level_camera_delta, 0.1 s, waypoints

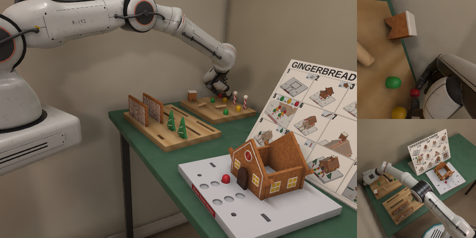R 219 373 1246, 51 78 37, -58 -1 82, 8, tips 24 45 155, 25 88 157, 8 61 105, -14 57 94, -31 56 84. Base. Camera 1181, 1 37 93, 100 -3 0

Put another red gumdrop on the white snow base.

R500500500500501500496t500502500i501494499m500500500r500500500l500500500 B500500500
